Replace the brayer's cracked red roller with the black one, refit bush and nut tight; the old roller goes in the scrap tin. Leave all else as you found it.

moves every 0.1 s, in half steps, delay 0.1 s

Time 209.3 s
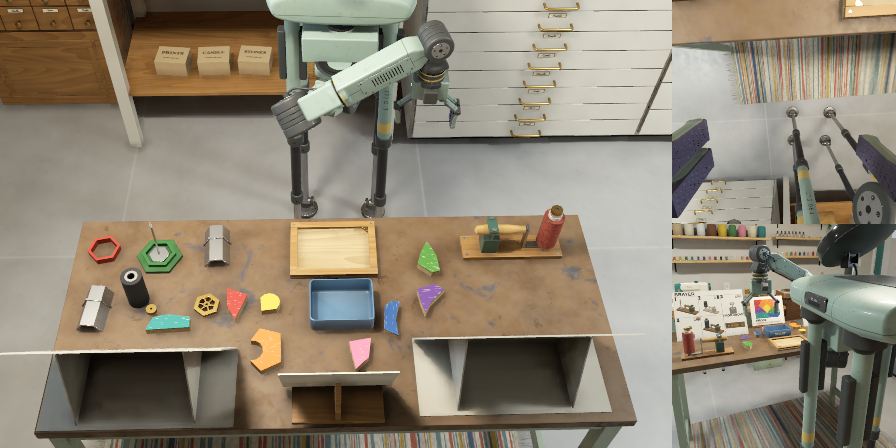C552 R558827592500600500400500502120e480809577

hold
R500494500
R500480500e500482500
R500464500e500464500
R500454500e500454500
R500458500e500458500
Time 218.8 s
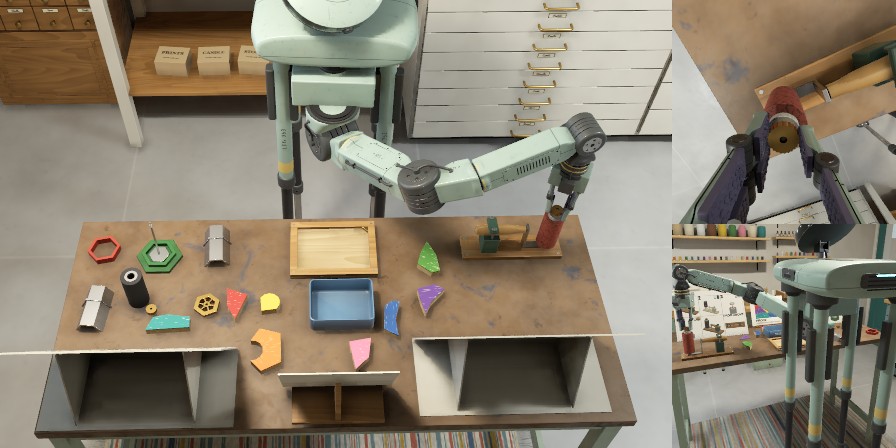C552 R637847541500600500403500526026e552815527

R501500498500384500500e495486502
R501500498500382500500
R500500500498382499500
R500500500500384500500
R500500500500384500500
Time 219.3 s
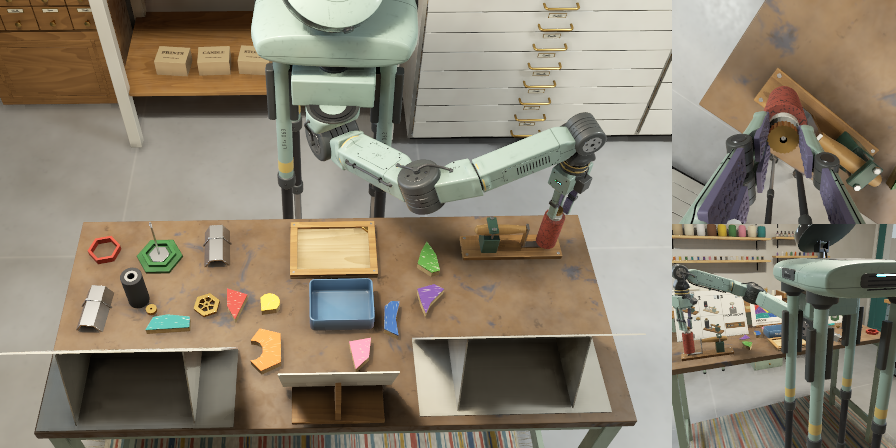C552 R637847541500600500432500426026e552815527

R500500500500400500500
R500500500500420500514
R500500500500452500508
hold
R500500500500498500500
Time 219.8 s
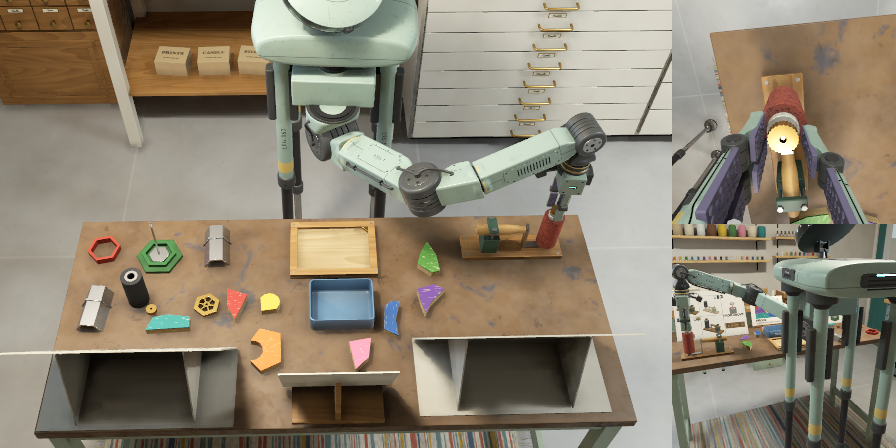C552 R637847541500600500496500400034e553817527

R500500500500504500500
R500500500500528500500
R500500500500558500500
R500500500500584500500
R500500500500600500500
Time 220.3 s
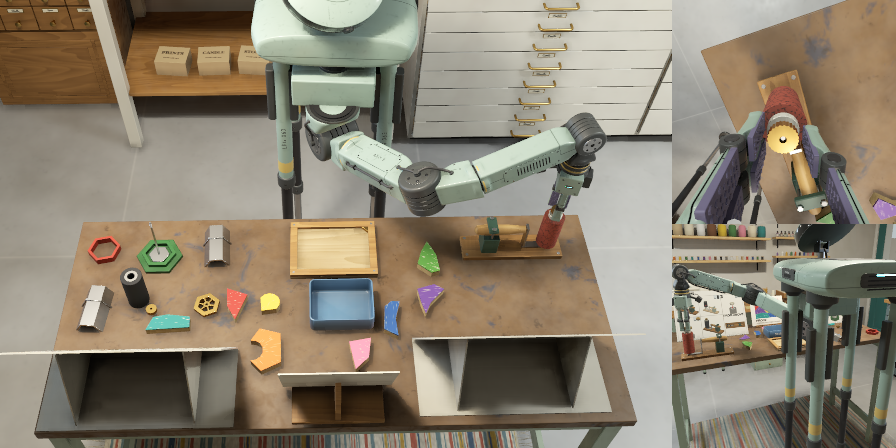C552 R637847541500600500467500405034e553816527

R500500500500610500500
R500498500500610500500
R500498500500610500500
R500500500500612500500
R500500500500612500500
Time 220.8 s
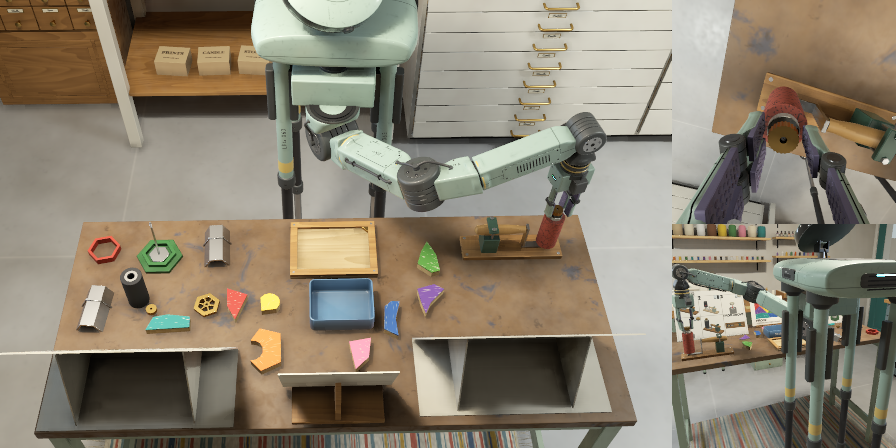C552 R637847541500600500403500477034e552813528

R500500500500610500500
R500500500500608500500
R500500500500608500500
R500500500501610498500
R500500500501610498500
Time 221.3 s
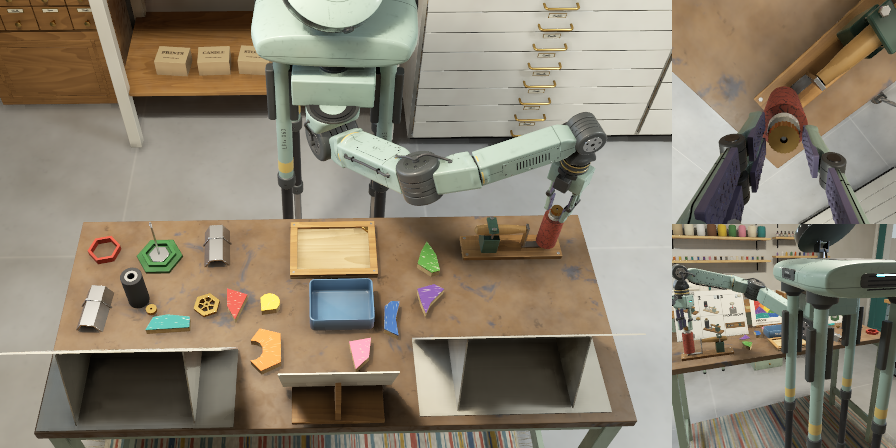C552 R637847541500600500430500571034e551809529

R500500500500610500500
R500500500500610500500
R500500500500608500500
R498500499500610500500
R500500500500610500500e498490506
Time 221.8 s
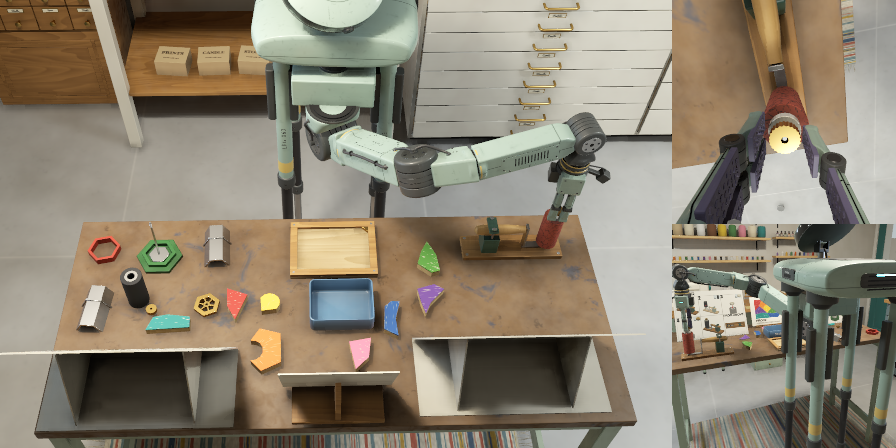C552 R637847541500600500525500597034e549805530

R500498500500608500500e501506498
R502500501500608500500
R500500500500610500500e499496502
R500500500500608500500e501502498
R500500500500608500500
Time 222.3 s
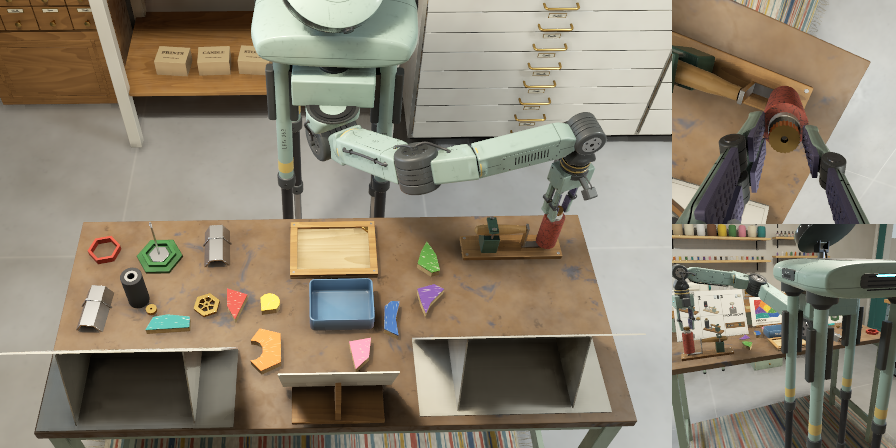C552 R637847541500600500595500530034e549804531

R500502500500592500500e497496501
R500500500500574500484e502510496
R500500500500542500500
R500500500500516500500
hold
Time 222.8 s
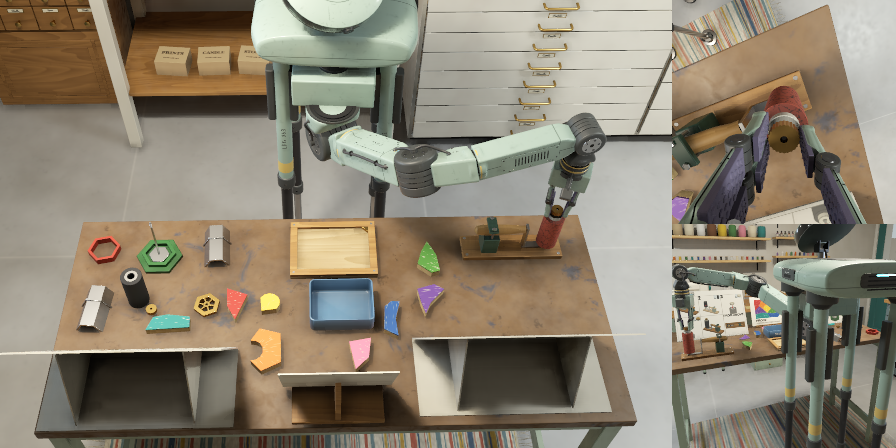C552 R637847541500600500594500467027e549805530

hold
hold
hold
hold
R500498500500470500500
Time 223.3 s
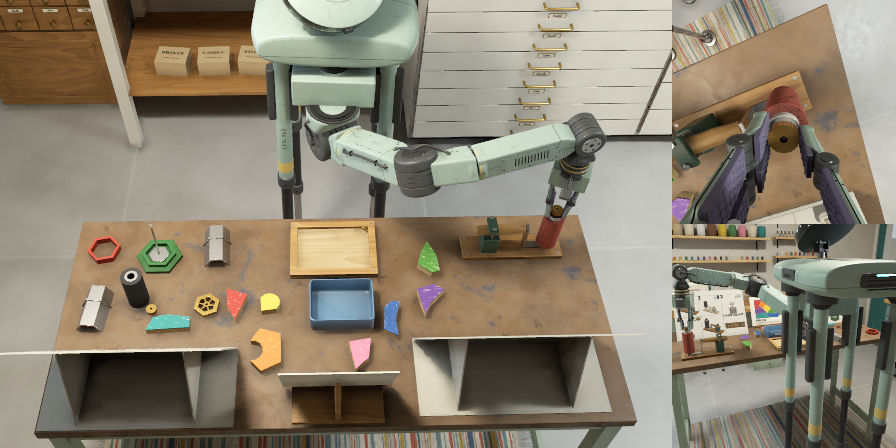C552 R637847541500600500594500466026e549805530

R500498500500440500500
R500498500500414500500
R500498500500400500500
R500498500500392500500
R499498502500392500500
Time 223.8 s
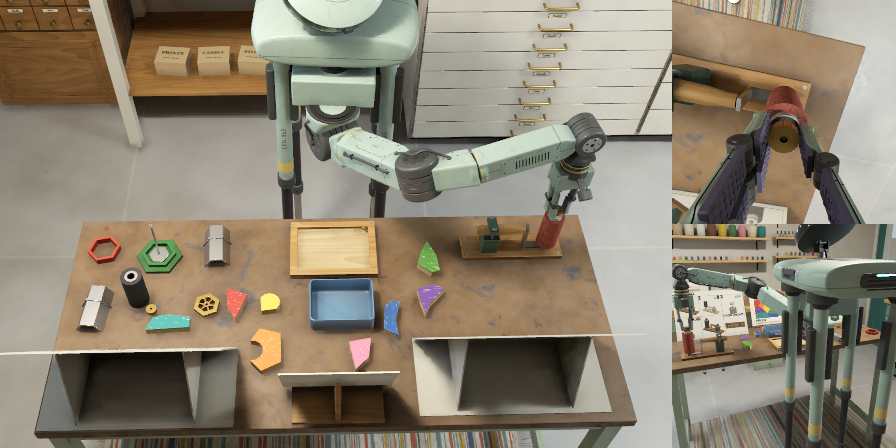C552 R637847541500600500594500534026e550807529

R498498499500390500500
R498498499500388500500
R498498499500388500500
R498498499500392500500
R498498499500390500500
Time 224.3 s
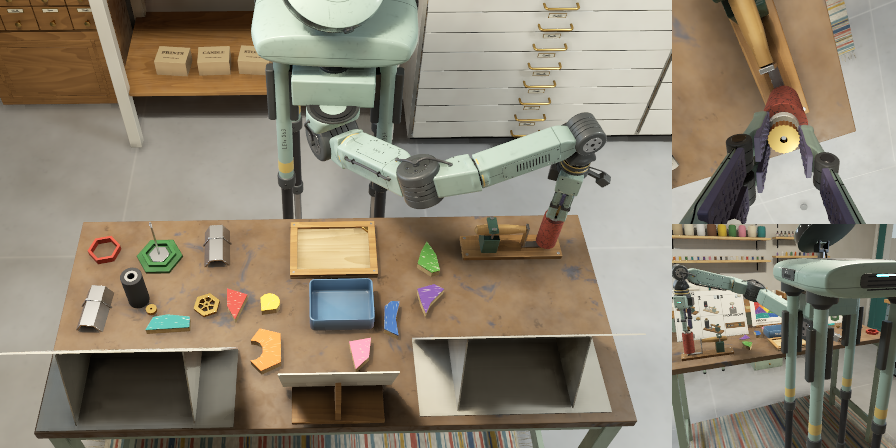C552 R637847541500600500520500598026e551811528

R498498499500390500500e506518496
R498498499500388500500
R498498499500390500500
R498498499500390500500e500498500
R499498497500392500500e495488502
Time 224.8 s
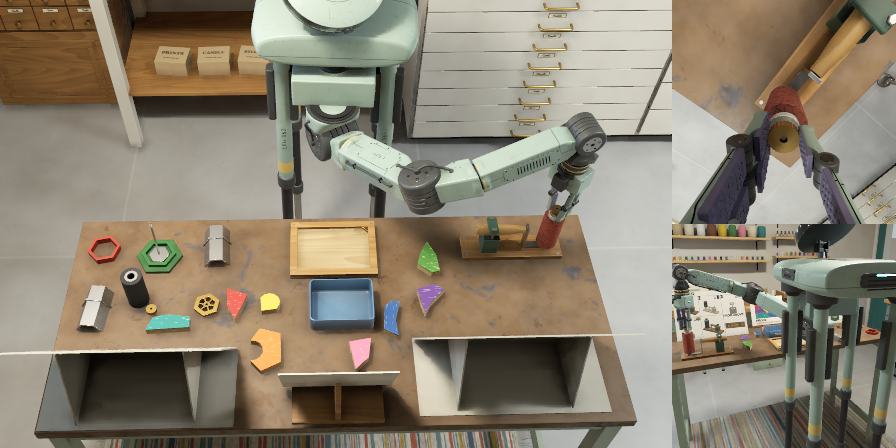C552 R637847541500600500427500569026e552815527

R499498497500390500500
R499498497500388500500
R499498497500390500500
R499498497500390500500e500498500
R501498498500390500500e497490503
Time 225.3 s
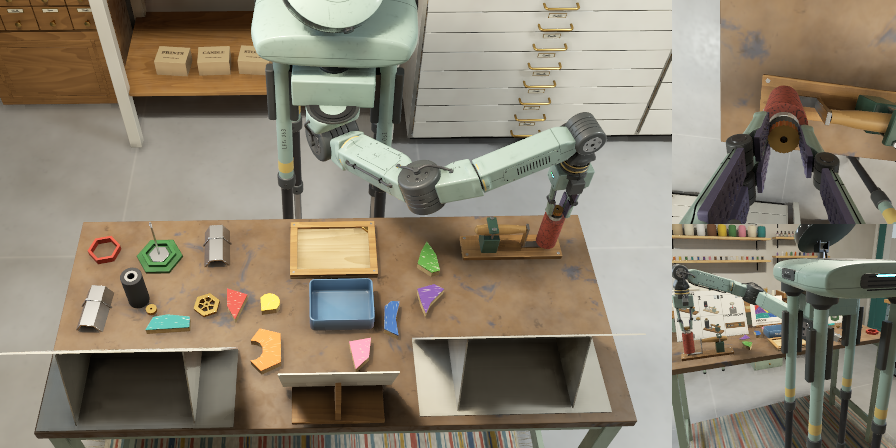C552 R637847541500600500404500474026e552815527

R501498498500390500500
R501498498500392500500
R501498498500392500500
R501498498500406500500
R501498498500426500514
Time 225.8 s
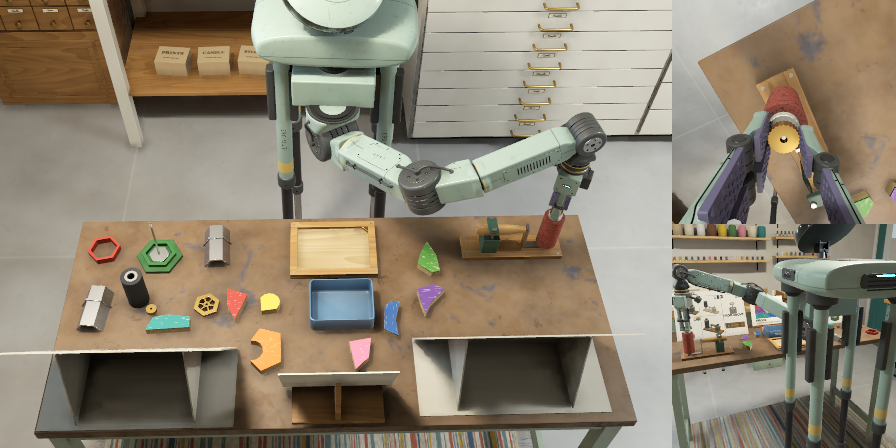C552 R637847541500600500470500405026e553816527

R501498498500458500508
R500498500500486500500
hold
R499500502500506500500
R500500500500530500500
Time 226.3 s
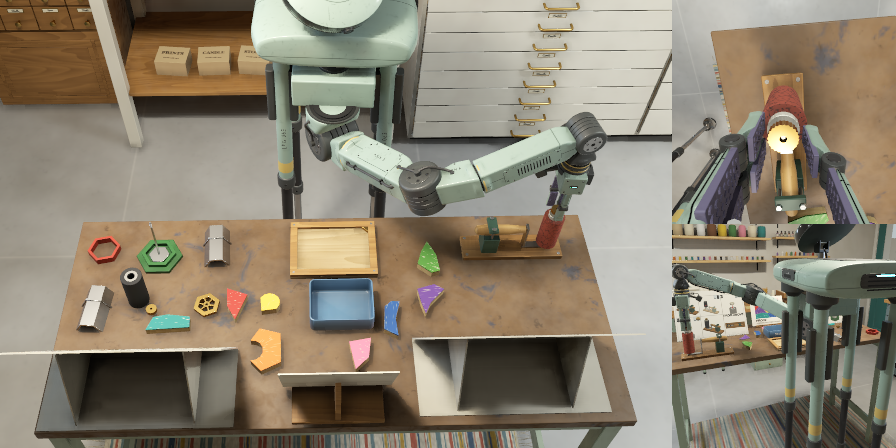C552 R637846541500600500496500400034e553816528

R500500500500556500500
R500500500500584500500
R500500500500602500500
R500500500500608500500
R500500500500610500500
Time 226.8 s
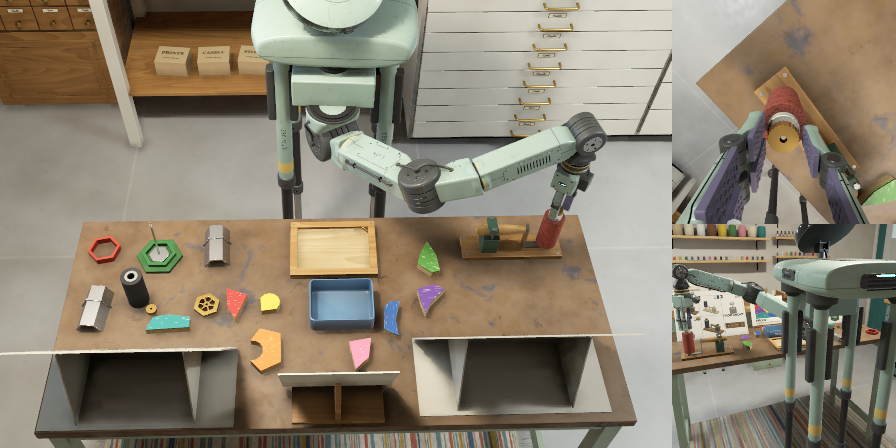C552 R637846541500600500433500425034e552815528

R500500500500608500500
R500500500500612500500
R500500500500610500500
R500500500500608500500
R500500500500612500500
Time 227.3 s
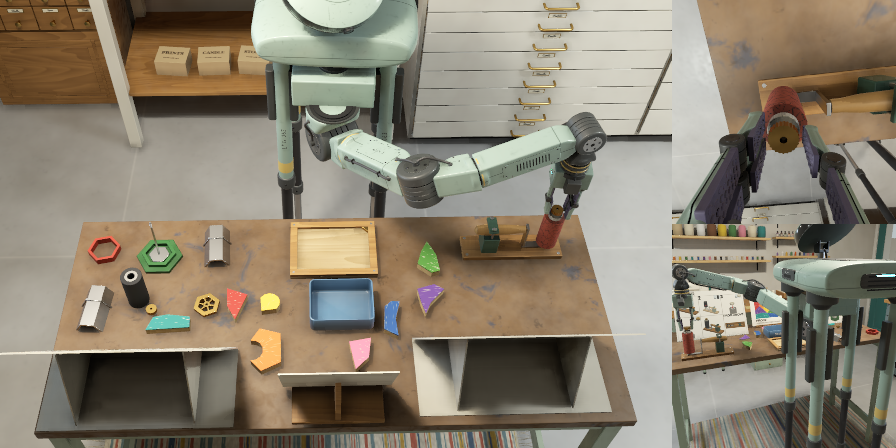C552 R637847541500600500401500517034e551811528

R500500500500612500500
R501500498500608500500
R500500500500608500500
R500500500500612500500
R498500499500610500500
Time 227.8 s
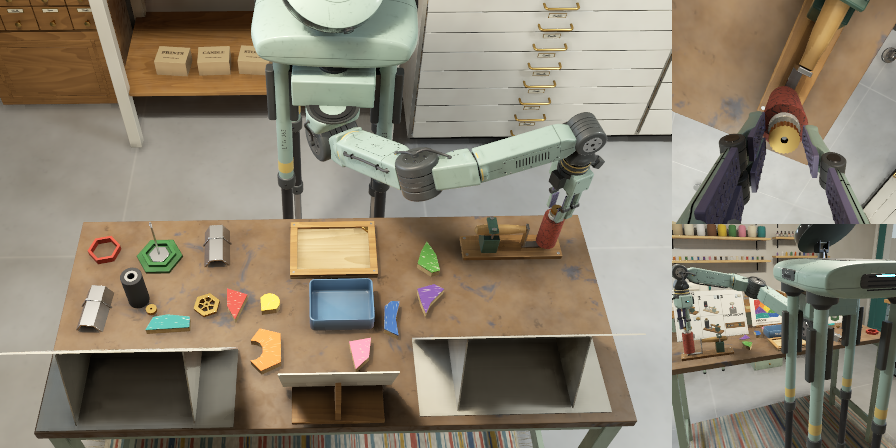C552 R637847541500600500463500593034e550807530

R500498500500612500500
R500500500500610500500
R500500500498610499500e499502497
R500500500500610500500
R500500500500610500500e501504498
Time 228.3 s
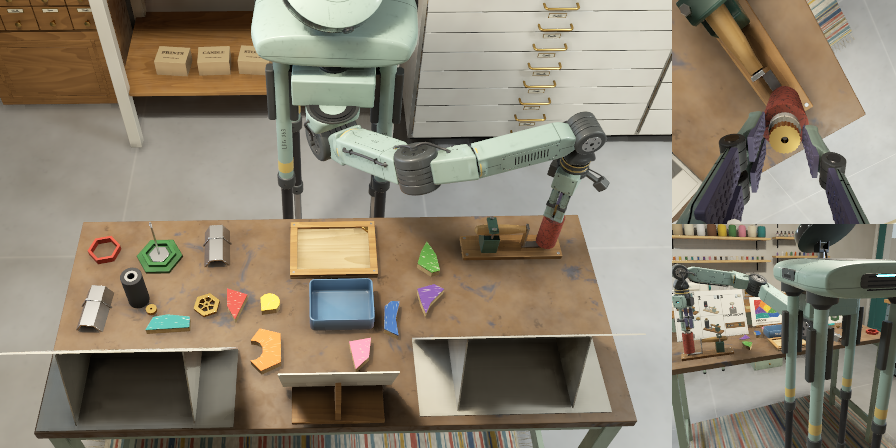C552 R637847541500600500560500580034e549804531

R500500500500612500500e501504498
R501500503500610500500
R500500500500606500500e499498502
R500500500500592500500e502506496
R500502500500574500484
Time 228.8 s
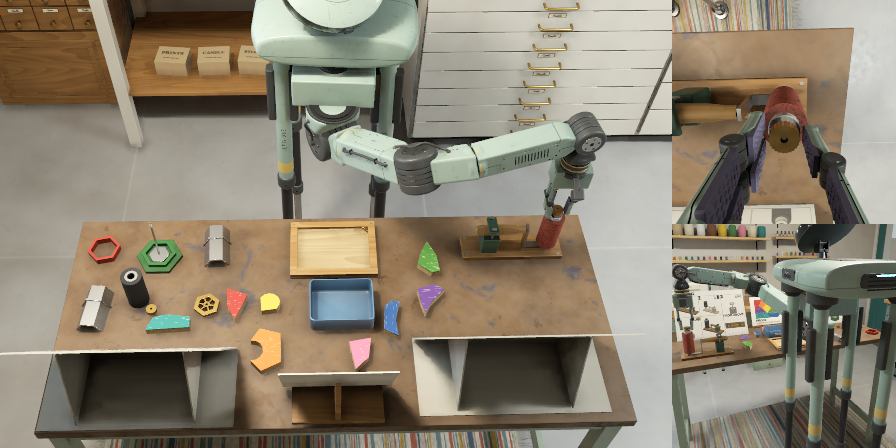C552 R637847541500600500600500491034e549804531

R501500498500540500500
R500498500500514500500
hold
R500500500500500500500
hold
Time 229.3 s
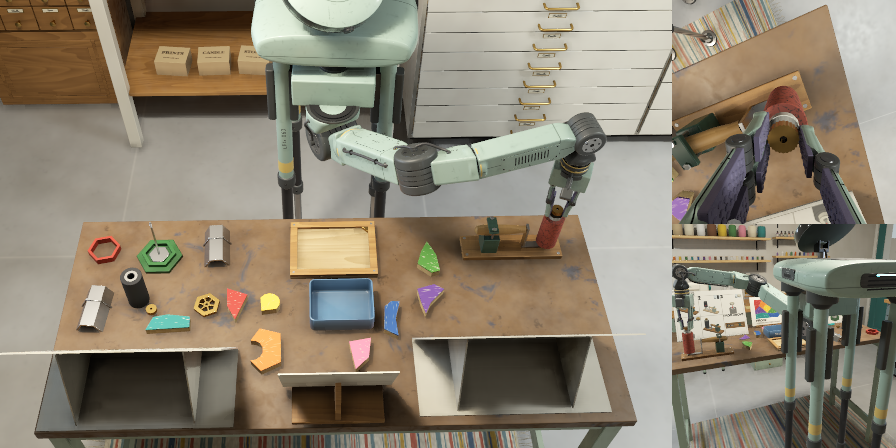C552 R637847541500600500594500467026e549804531

hold
hold
R499500502500472500500
R499500502500440500500
R500500500500414500500
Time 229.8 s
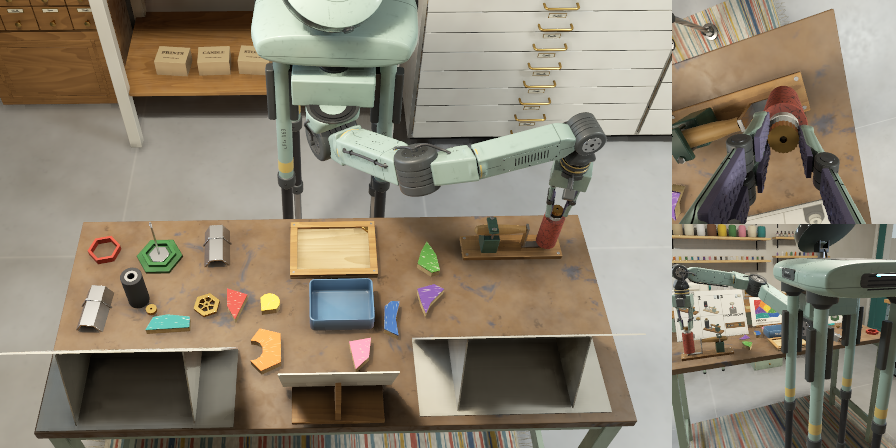C552 R637847541500600500598500480026e549804530

R498500499500398500500
R498500499500390500500
R498500499500390500500
R498500499500390500500
R498500499500392500500
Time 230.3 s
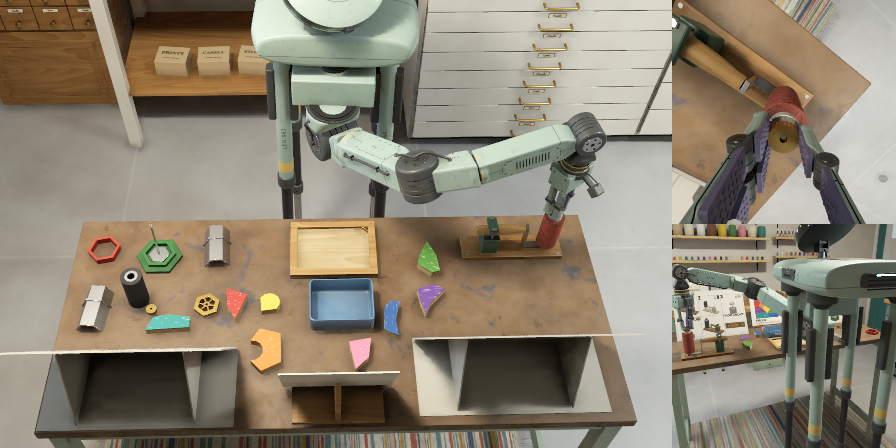C552 R637847541500600500573500568026e550808529

R498500499500390500500
R498500499500392500500
R498498499500390500500
R498498499500390500500
R498498499500392500500
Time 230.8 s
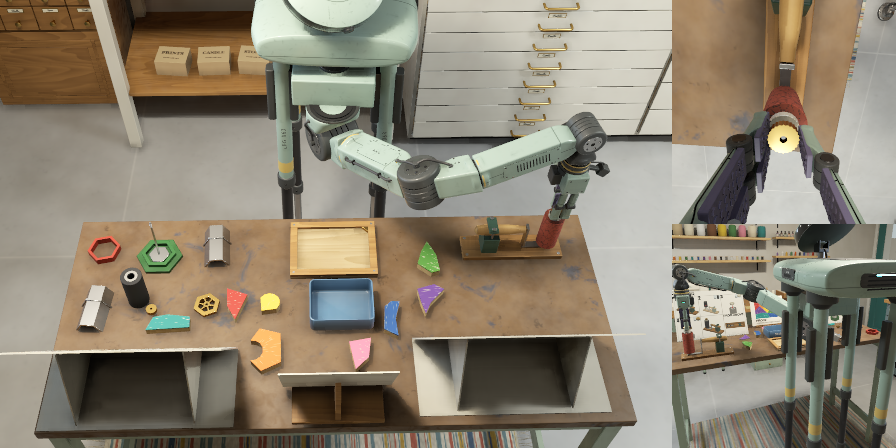C552 R637847541500600500480500598026e551812528

R499498497500390500500
R499498497500392500500
R499498497500392500500
R499498497500388500500e497496501
R499498497500392500500
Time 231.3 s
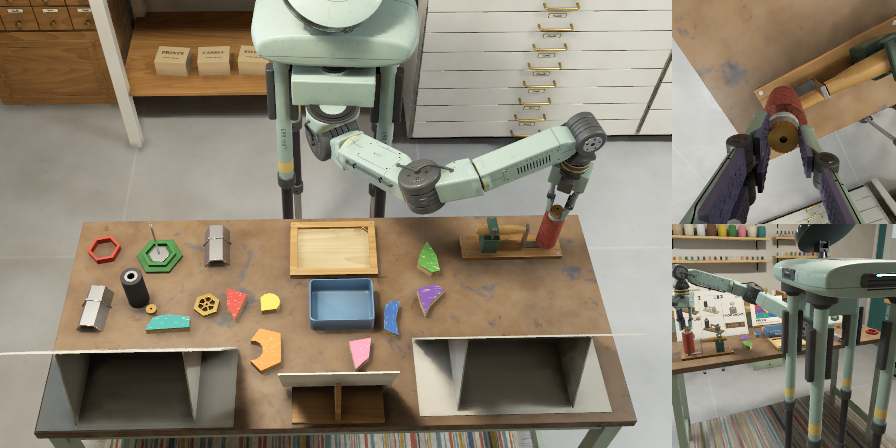C552 R637847541500600500406500534026e552815528

R501498498500390500500
R501498498500392500500
R501498498500390500500e497496501
R501498498500390500500e495488502
R501498498500392500500
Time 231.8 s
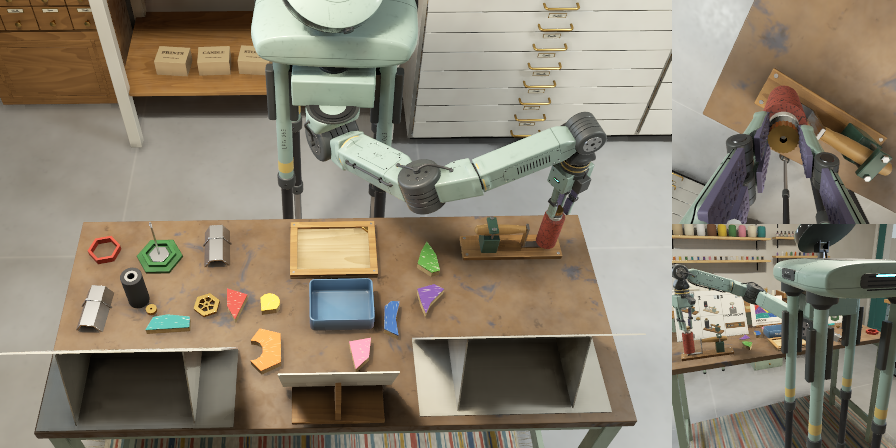C552 R637847541500600500422500437026e552815528

R501498498500394500500
R500498500500406500500
R500498500500424500515
R500498500500458500508
hold
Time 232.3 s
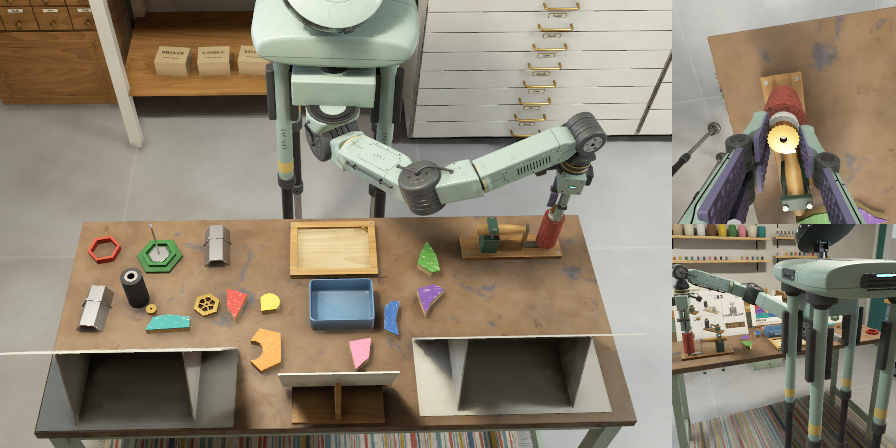C552 R637846541500600500493500400029e553816527

hold
R502502501500506500500
R500500500500530500500
R500500500500556500500
R500500500500582500500
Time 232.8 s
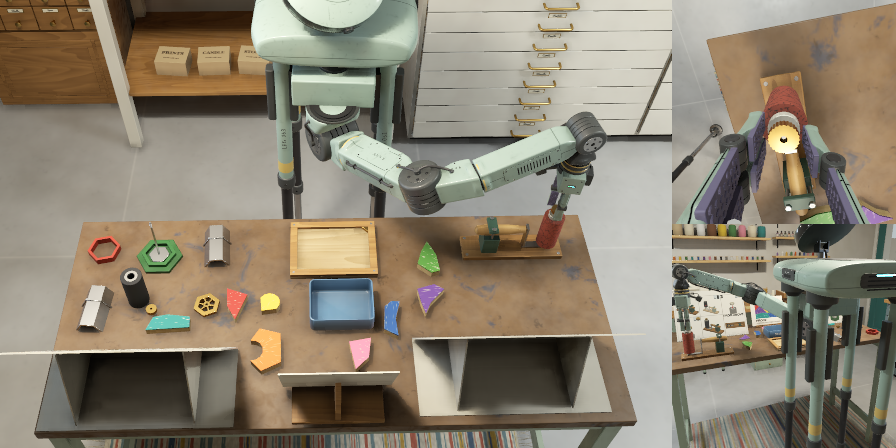C552 R637846541500600500481500402034e553816528

R500500500500600500500
R500500500500608500500
R500500500500610500500
R500500500500610500500
R500500500500610500500
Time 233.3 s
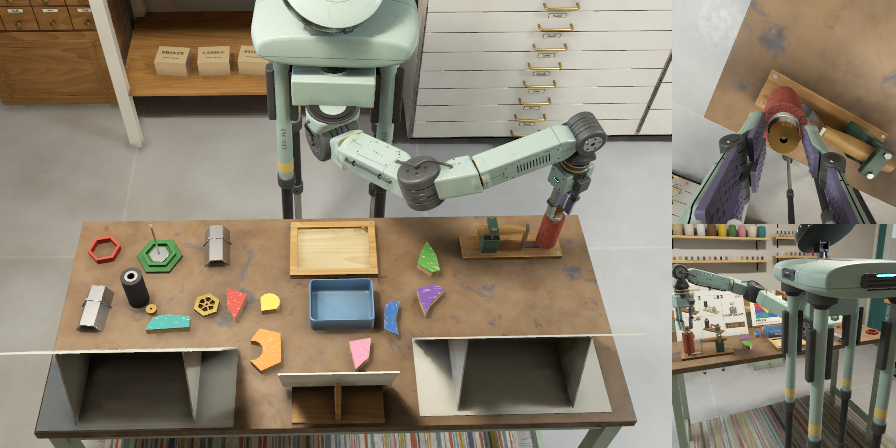C552 R637846541500600500409500458034e552813528

R500500500500610500500
R500500500501608498500
R500500500501610498500
R498500499500610500500
R500500500500610500500
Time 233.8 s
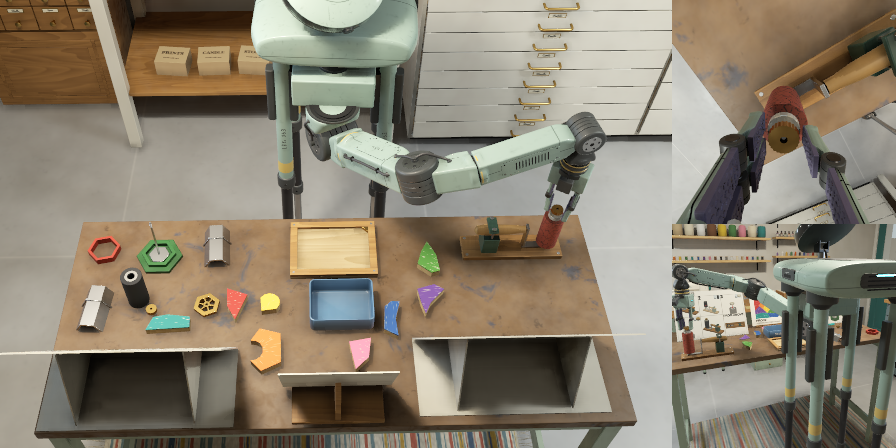C552 R637846541500600500417500556034e550809529

R500500500500608500500
R500500500500610500500
R500498500500610500500
R500500500500610500500
R500500500500610500500e498500499
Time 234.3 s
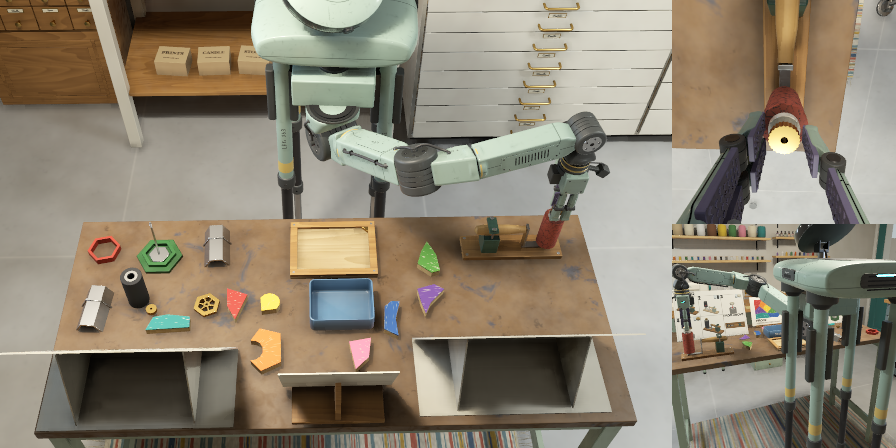C552 R637846541500600500504500600034e549804531

R500500500501610498500
R500500500500612500500e499504497
R500498500500608500500e503506499
R502500501500610500500
R501502498500612500500e499498502
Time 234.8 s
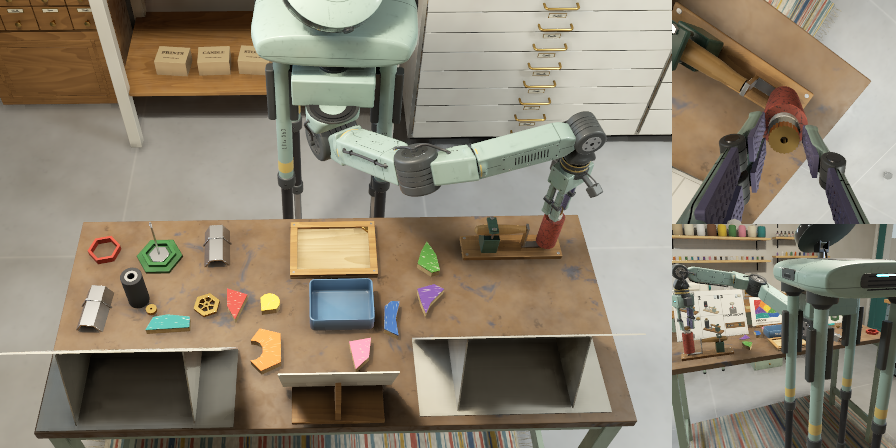C552 R637846541500600500587500549034e549804530

R500500500500608500500e501504498
R500500500500594500500
R500500500500572500485
R500500500500542500500
hold
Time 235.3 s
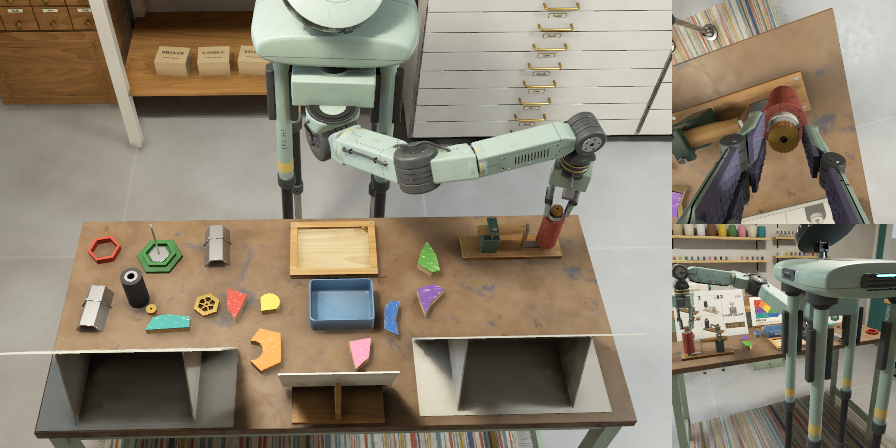C552 R637846541500600500595500469033e549803531

R500500500
hold
hold
R500500500500500500492
hold
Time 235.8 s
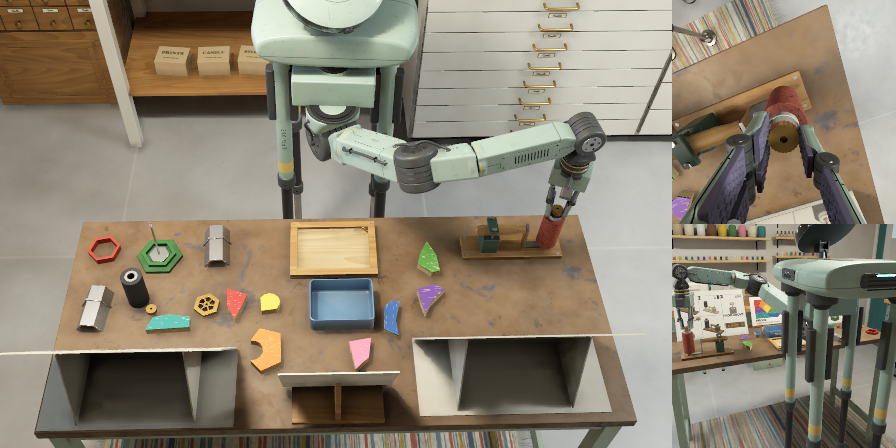C552 R637846541500600500594500466026e549803531

hold
R500500500500472500500
R500500500500440500500
R500500500500416500500
R500500500500400500500
R500500500500390500500
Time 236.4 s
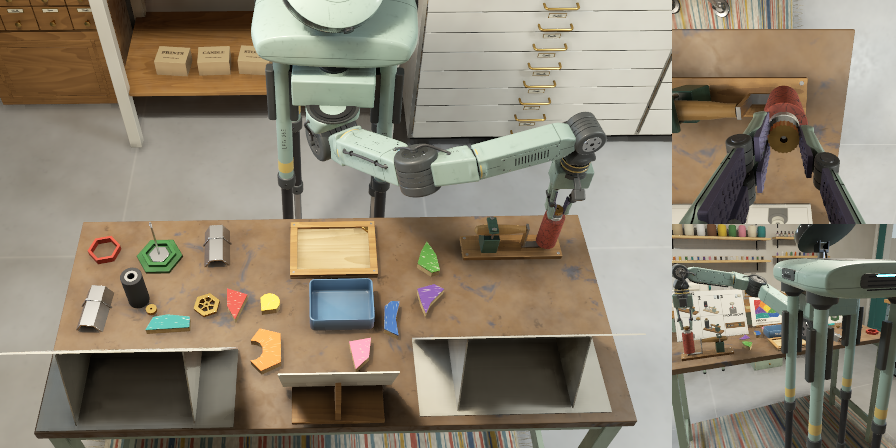C552 R637846541500600500599500513026e549805530

R500500500500388500500
R498500499500388500500
R498500499500390500500
R498500499500388500500
R498500499500388500500
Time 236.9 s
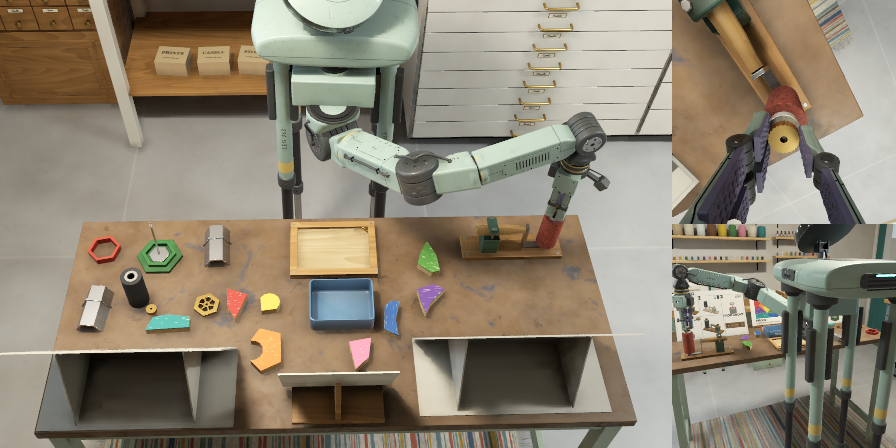C552 R637846541500600500540500592026e550809529

R498500499500392500500
R498500499500392500500
R498500499500388500500
R498500499500392500500
R498500499500392500500
